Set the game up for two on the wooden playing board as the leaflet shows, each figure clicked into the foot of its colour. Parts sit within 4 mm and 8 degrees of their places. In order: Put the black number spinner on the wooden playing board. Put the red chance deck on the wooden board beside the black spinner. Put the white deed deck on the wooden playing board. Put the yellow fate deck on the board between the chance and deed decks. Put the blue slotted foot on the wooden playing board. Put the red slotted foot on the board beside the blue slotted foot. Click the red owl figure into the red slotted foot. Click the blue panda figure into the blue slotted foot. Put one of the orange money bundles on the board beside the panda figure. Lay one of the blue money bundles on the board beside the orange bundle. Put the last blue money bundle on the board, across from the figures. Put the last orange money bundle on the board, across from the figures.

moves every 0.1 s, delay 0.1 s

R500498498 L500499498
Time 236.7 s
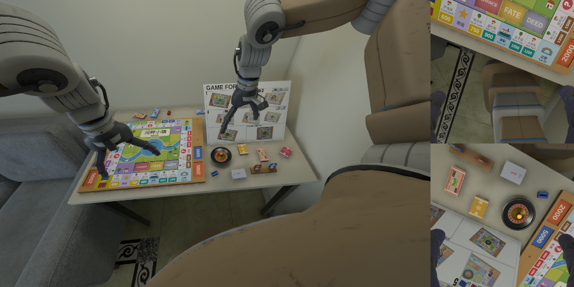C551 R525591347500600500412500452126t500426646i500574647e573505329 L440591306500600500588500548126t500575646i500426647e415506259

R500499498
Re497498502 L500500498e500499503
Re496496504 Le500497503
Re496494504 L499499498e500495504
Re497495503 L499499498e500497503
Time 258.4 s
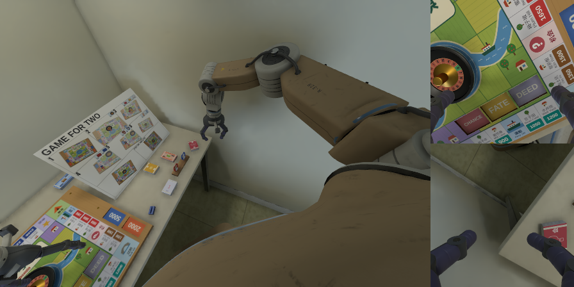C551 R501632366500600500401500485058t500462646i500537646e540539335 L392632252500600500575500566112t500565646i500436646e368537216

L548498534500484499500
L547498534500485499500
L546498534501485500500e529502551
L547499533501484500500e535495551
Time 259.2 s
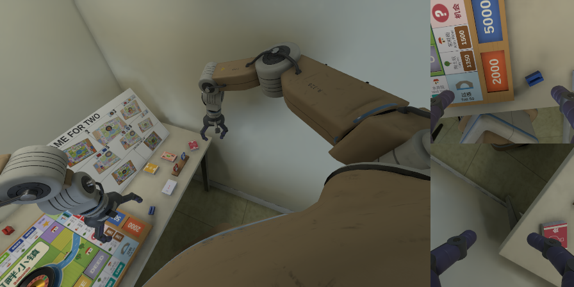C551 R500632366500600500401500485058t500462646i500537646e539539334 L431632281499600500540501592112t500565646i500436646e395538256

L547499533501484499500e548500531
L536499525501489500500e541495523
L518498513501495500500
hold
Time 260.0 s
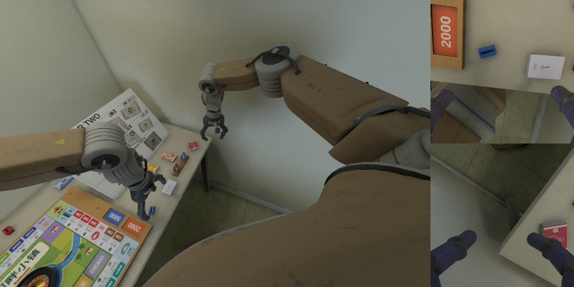C551 R500632366500600500401500485058t500462646i500537646e539539334 L448632293500600500522500598112t500565646i500436646e410538264

R500498498 L498499498
hold
hold
hold
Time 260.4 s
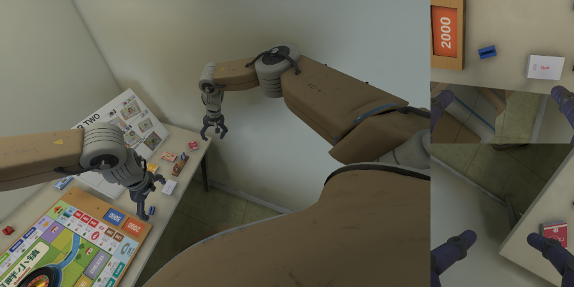C551 R500632366500600500401500485058t500462646i500537646e539539334 L447632293500600500522500598112t500565646i500436646e410538264

L500499498 B500500501
B502497510
B506492528
B511487546
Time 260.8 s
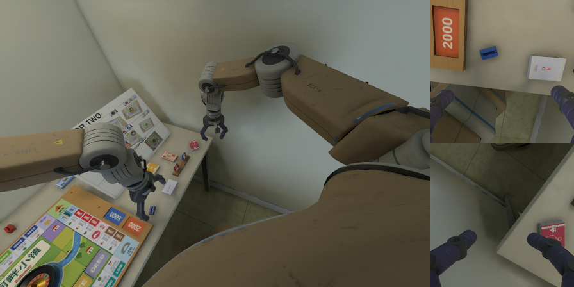C551 R500632366500600500401500485058t500462646i500537646e539539335 L447632293500600500522500598112t500565646i500436646e410538265

B513485557
B514484560
B512486553
B508490538
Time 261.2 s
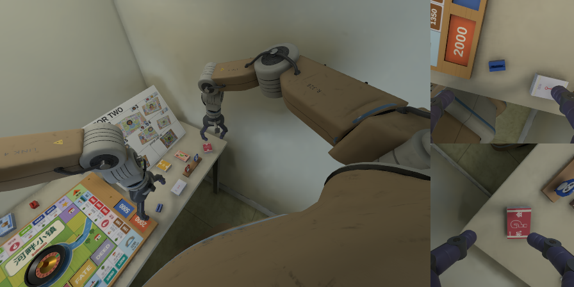C551 R500632365500600500401500485058t500462646i500537646e539539334 L447632293500600500522500598112t500565646i500436646e410538263

B504495520
hold
hold
hold
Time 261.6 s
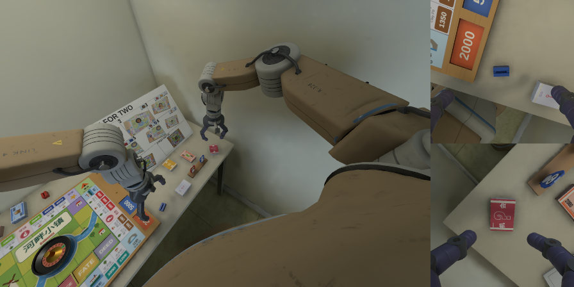C551 R500632366500600500401500485058t500462646i500537646e539539334 L447632293500600500522500598112t500565646i500436646e409538264

hold
R500516499
R501534499t500504499i500494499
R501543498t500501500i500499500
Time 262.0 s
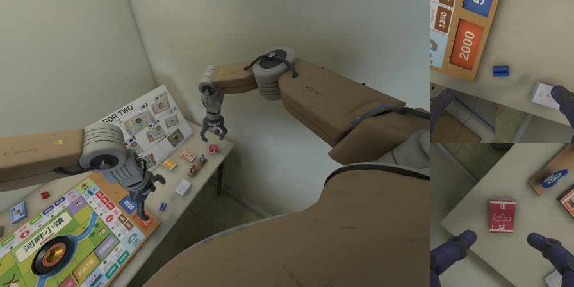C551 R500639366500600500401500485056t500463646i500535646e537544333 L447632293500600500522500598112t500565646i500436646e410538264

R501540498t500505499i500493499
R501531498t500500501i500501501
R500517499
R500507498
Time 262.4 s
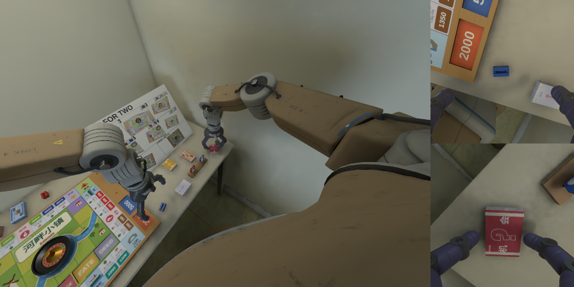C551 R500653366500600500401500485052t500465646i500533647e532555329 L447632293500600500522500598112t500565646i500436646e410538264

hold
hold
R501498498
hold
hold
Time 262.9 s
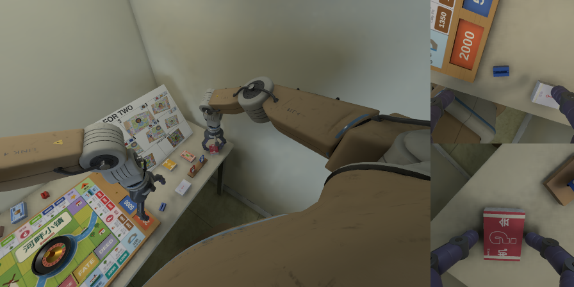C551 R500654366500600500401500485053t500464646i500534647e531555329 L447632293500600500522500598112t500565646i500436646e410538264

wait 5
Rt500506500i500494500 Lt500488500i500513500
hold
R501498497t500506500i500494500 Lt500490500i500513500
Rt500506500i500494500 Lt500495500i500513500
Rt500503500i500498500 Lt500496500i500513500
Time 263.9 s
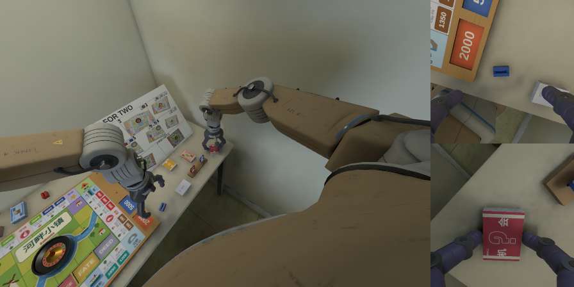C551 R500654366500600500401500485042t500470647i500529647e531555329 L447632293500600500522500598086t500552646i500450646e410538264

Rt500505498i500493498 Lt500495500i500512500
Rt500508497i500486496 Lt500493500i500512500
Rt500512496i500482494 Lt500491500i500505500
Lt500491500i500505500
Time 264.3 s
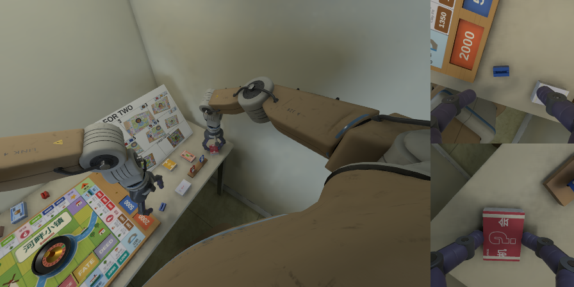C551 R500654366500600500401500485039t500472646i500528647e531555329 L447632293500600500522500598064t500545646i500465646e410538264

Lt500489500i500504500
R501497497i500483495 Lt500499500i500502500
Lt500497499i500508499
Lt500495500i500502500
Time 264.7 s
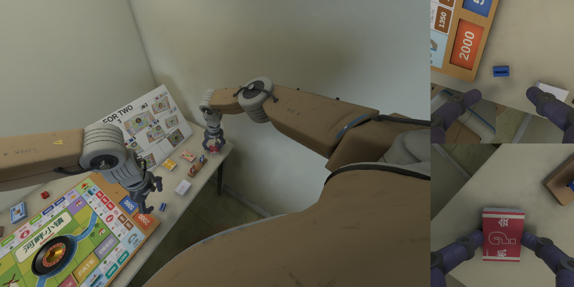C551 R500654366500600500401500485039t500472646i500527646e532555329 L447632293500600500522500598052t500537646i500469646e410538264

Lt500495499i500504499
Lt500496500i500498500
hold
R501493497 L500508499i500498501
